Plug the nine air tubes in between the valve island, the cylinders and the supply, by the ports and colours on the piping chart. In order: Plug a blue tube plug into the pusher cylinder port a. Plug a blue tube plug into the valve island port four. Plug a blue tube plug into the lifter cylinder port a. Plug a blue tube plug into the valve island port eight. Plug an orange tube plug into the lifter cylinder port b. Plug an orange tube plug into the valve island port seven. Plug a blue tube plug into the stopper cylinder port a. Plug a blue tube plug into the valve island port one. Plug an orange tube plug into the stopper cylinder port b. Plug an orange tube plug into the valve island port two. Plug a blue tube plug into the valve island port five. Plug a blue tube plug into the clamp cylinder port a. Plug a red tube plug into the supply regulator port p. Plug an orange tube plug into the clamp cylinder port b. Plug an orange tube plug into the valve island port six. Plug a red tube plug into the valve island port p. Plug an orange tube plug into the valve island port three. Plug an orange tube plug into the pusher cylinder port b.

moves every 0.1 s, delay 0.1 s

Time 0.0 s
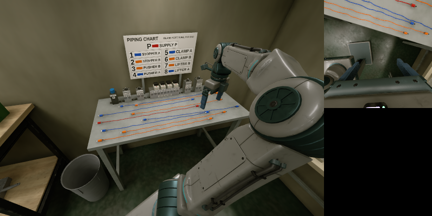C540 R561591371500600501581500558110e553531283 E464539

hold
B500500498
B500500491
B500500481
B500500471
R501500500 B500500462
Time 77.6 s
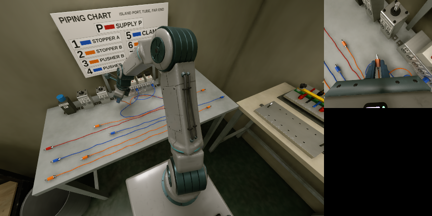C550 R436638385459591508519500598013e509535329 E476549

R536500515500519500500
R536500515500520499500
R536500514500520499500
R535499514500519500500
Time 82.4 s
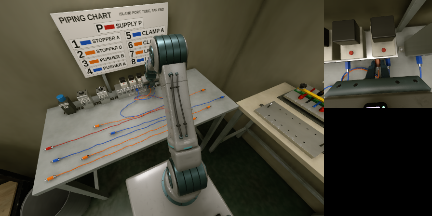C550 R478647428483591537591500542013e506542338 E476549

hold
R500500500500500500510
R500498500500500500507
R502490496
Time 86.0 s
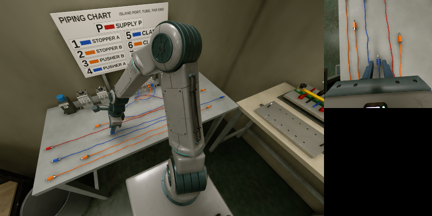C550 R432648339461591483460500592025e510531323 E476549

hold
hold
R501510501500501500500
R500520502500502500500
R500521502
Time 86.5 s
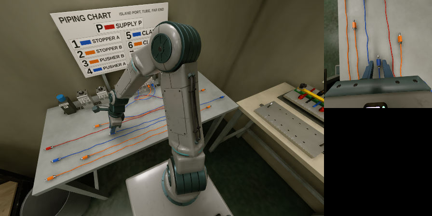C550 R431650339461591484461500592025e509532324 E476549

R500515501
R501509500
R501507500
hold
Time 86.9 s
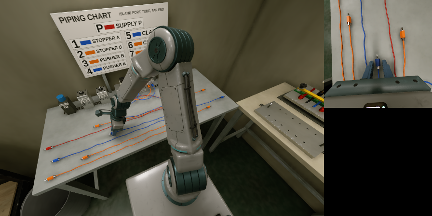C550 R432657339461591484462500592025e507535329 E476549

hold
R500500500500501500475
hold
hold
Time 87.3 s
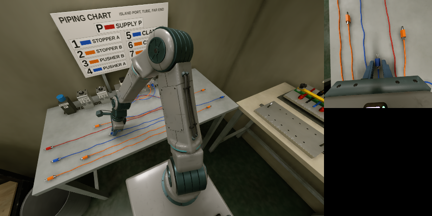C550 R432658339461591484462500593014e507536330 E476549

hold
hold
hold
R499487500
R499474501500503500500
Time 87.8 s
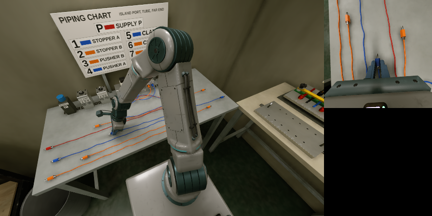C550 R432657339461591484462500593013e507536329 E476549

R498468503500510500500
R496471505500516500500
R494476509500519500500
R493481511500519500500
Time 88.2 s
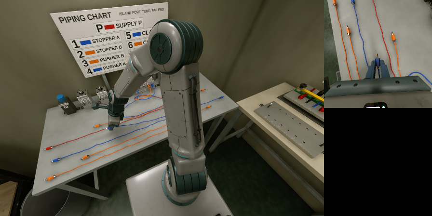C550 R430645341459591491478500598013e509529319 E476549

R493486514500520500500
R491489516500520500500
R490492518500520500500
R490494519500520500500
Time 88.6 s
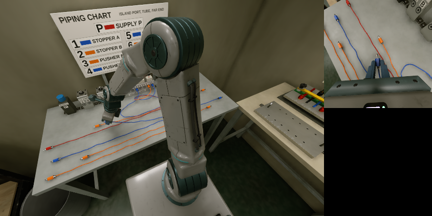C550 R427639347458591502506500600013e506526311 E476549

R490497519501520500500
R489498519501520500500
R489499519500520500500
R489499519500520499500
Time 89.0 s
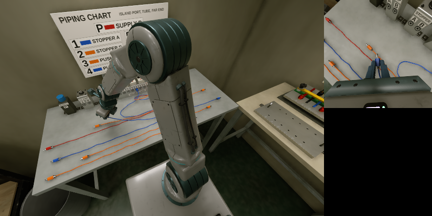C550 R423638355460591514535500594013e500526308 E476549

R490500519500520499500
R489500519500520500500
R490501520501520500500
R490501520501520500500
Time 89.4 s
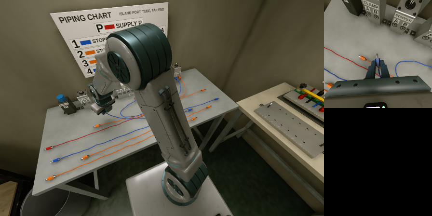C550 R418638363466591524560501580013e491528305 E476549

R489501519500520500500
R489502519500520500500
R489503519500520500500
R488506520500519500500
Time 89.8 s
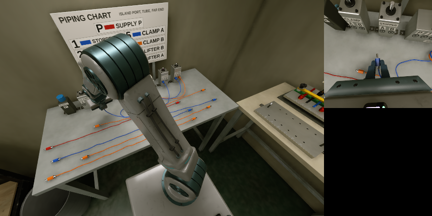C550 R414639371475591533580500560013e481532303 E476549

R487511525500515500500
R486515528501511500500
R488513525501506500500
R491509518
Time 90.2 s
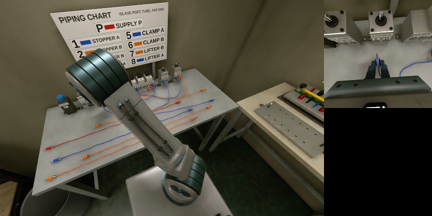C550 R408644381482591537590500543013e469539305 E476549

R495505512
R497503508
R498502504
R499501502
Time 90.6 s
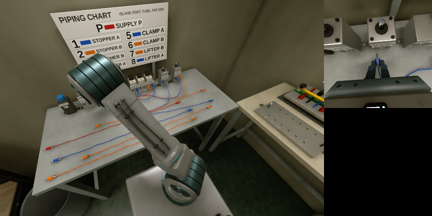C550 R406646386482591538591500542013e466544309 E476549

R499500501
hold
hold
hold
R499500504499500500500
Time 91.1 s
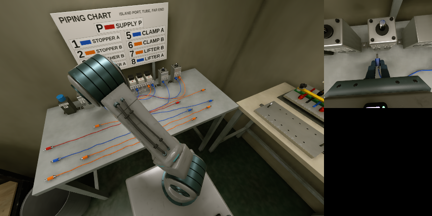C550 R406646386482591538591500542013e465544309 E476549

R497501507
R497502508
R497502506
R498501505
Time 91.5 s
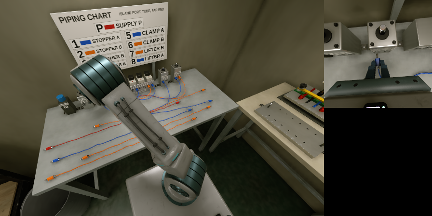C550 R405647389483591537591500542013e465546311 E476549

R498501505
R498501505
R498500505
R498500504
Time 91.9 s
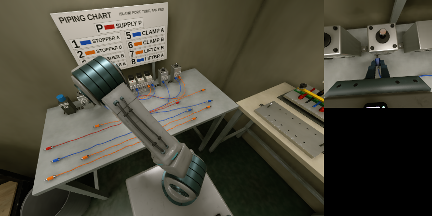C550 R404647391483591537591500542013e464547313 E476549

hold
hold
R498500505
R496500509
R496500510
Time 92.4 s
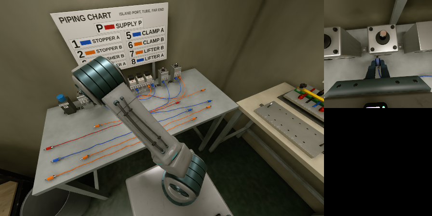C550 R403647391483592536591500542013e464548314 E476549

R496500511501501500500
R496500511
R497500508
R497500508
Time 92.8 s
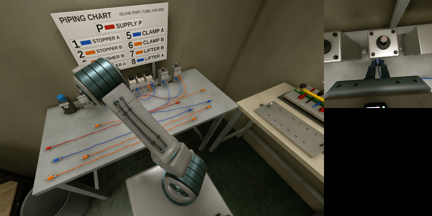C550 R403647393484592536591500542013e463549316 E476549

hold
hold
R499500504
R500500501
R501500500
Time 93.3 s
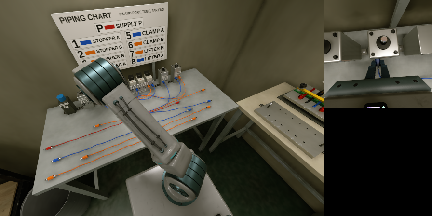C550 R403647393484592536591500542013e463549315 E476549

hold
R501500500
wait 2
R501500500500500500510
R501498500500500500507
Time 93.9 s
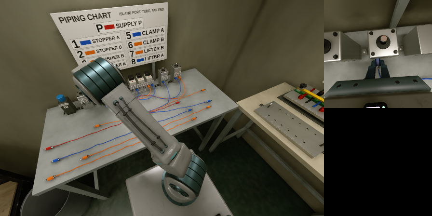C550 R403647393483591537591500542013e463549314 E476549

R502491496
R505483490500500500504
R515478481
R527478475500502500500
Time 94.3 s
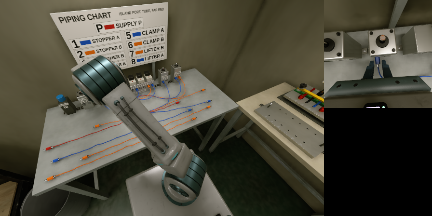C550 R404644391483591537591500542024e465546312 E476549

R540483476500505500500
R548490482500508500500
R554496492500512500500
R556499500500515500500
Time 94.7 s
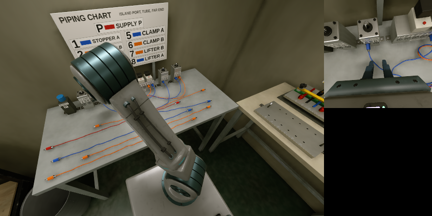C550 R418636382485591538593500536024e475535303 E476549

R557500505500517499500
R558501507500518499500
R557501508500518500500e509494493
R556501508500518500500
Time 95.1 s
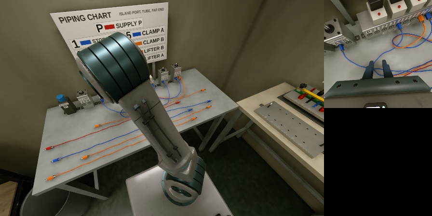C550 R442636383494591541599500514024e482530299 E476549

R556501508500518499500
R557501507500518499500
R557501507500518500500
R557501507500518500500
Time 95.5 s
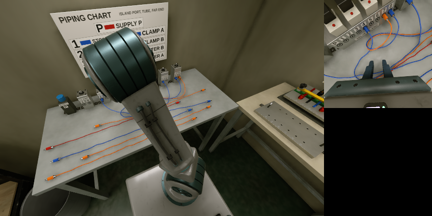C550 R466637386505591541599500488024e486528297 E476549

R556501508500518499500
R556500508500518499500
R556501507500518499500
R557501507500518500500
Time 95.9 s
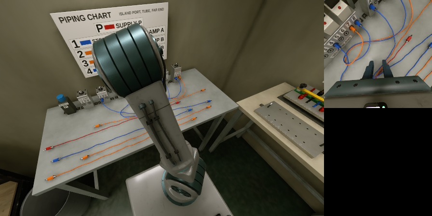C550 R489637389515591538593500463024e489527300 E476549

R557501507500517500500
R557501507500517500500
R556501507500518499500
R555500507500518499500
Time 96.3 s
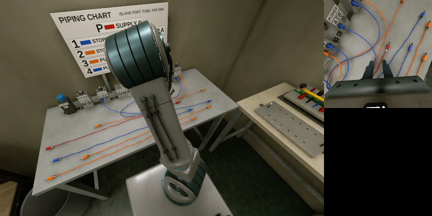C550 R513637392524591533581500441024e492528305 E476549

R555500507500518499500
R556501507500518500500
R557501507500517500500
R556501507501517499500
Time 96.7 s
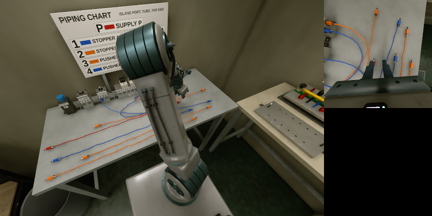C550 R536638395532591526562500422024e494531315 E476549

R556501506501518499500
R555501507500517499500
R556502507500515500500
R554506507500513500500
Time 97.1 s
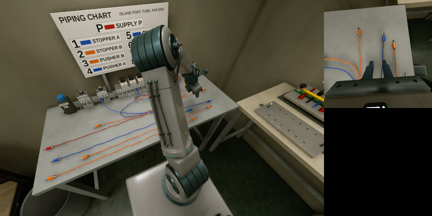C550 R560638398538591517541500409024e499535326 E476549

R547512506500509500500
R537517506500505499500
R524517504
R513514502
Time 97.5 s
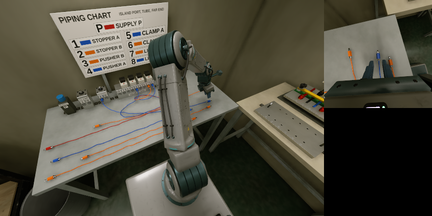C550 R579643401540591511528499404024e507542338 E476549

R506510501501500500500
R503507501
R501505501
R500503500
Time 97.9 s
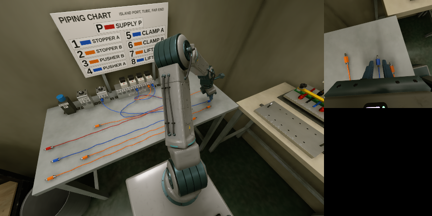C550 R583648401541591511527500404024e510545342 E476549

hold
hold
hold
R500510500500498500500
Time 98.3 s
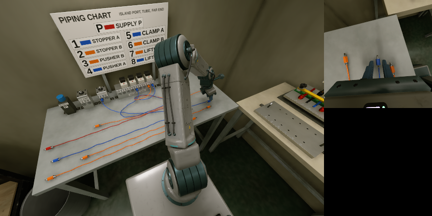C550 R584649401541591512527500404024e510545342 E476549

R500520501500497500500
R500521501
R500515500500499500500
R500509499
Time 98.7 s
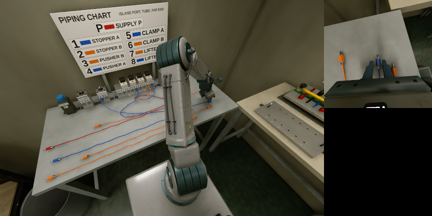C550 R583655402540591512530500405024e512547344 E476549

R500507500
hold
hold
R500500500500500500476
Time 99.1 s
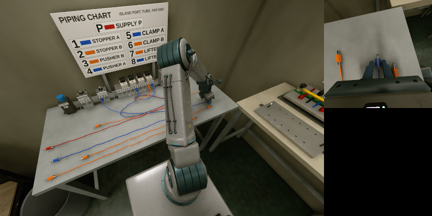C550 R584658402540591513530500405024e512548346 E476549

hold
hold
hold
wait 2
R497488498
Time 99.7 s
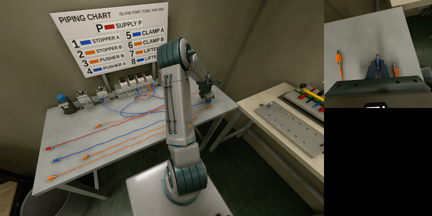C550 R584658402540591513530500405013e512548346 E476549

R493474497500499500500
R484463495500496500500
R475460494500492500500
R463467494500488500500
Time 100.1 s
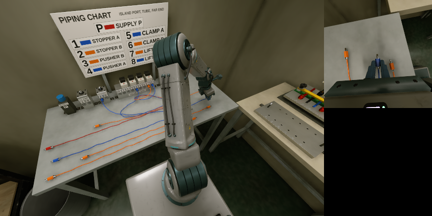C550 R579647400540591515534500406013e509543340 E476549

R455478494499484500500
R450490495499482500500
R449496495500481500500
R448499495500481500500
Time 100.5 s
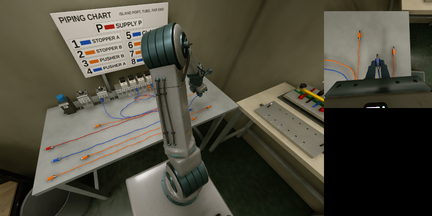C550 R560638398536591523555500416013e504533325 E476549

R448500495500480501500
R448500496500480501500
R449500496500481500500
R449500496500481500500
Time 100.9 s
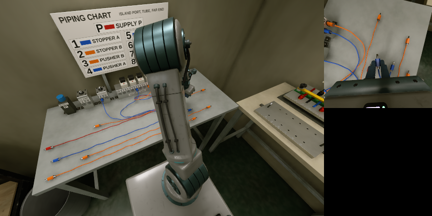C550 R538638396528590532576500435013e501528314 E476549

R449500496499481500500
R449499496500481501500
R449499496500481501500
R449500495500481500500
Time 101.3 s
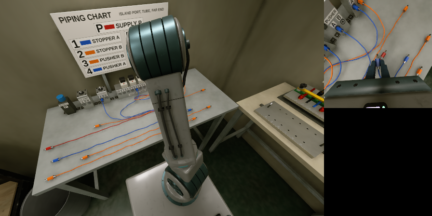C550 R517638394518591539591500458013e500526307 E476549

R449500495500480500500
R448500496500481501500
R449499496500481501500
R449499496500481500500
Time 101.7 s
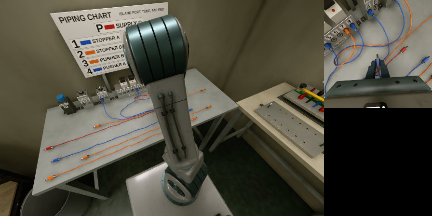C550 R495638392506591542599500485013e499525304 E476549

R449499496500480500500
R449500496500480500500
R449500496499481501500
R448500497499481501500
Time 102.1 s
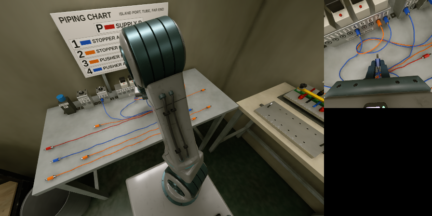C550 R474638391495591542599499513013e498525303 E476549

R448501498500481500500
R448504503501483500500
R449508509500487501500
R459513518500492501500
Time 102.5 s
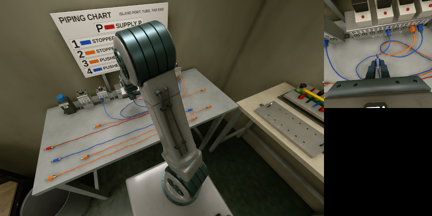C550 R452639391485591539593499537013e494528308 E476549

R471516523500496500500
R482514521
R490509516
R495504511
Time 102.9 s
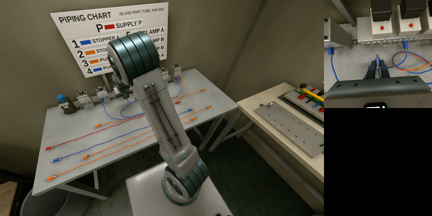C550 R441645399483591538591500542013e486535317 E476549

R497502507
R498501504
R499501502
hold
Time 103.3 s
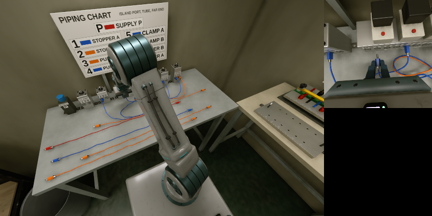C550 R440646402482591538591500542013e485537320 E476549

hold
hold
R499500505
R498501509
R497502509
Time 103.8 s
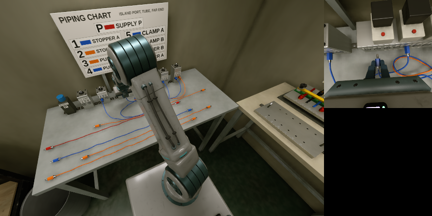C550 R439646403482591538591500542013e484538320 E476549

R498502506
R498501504
R498502504
R497501505
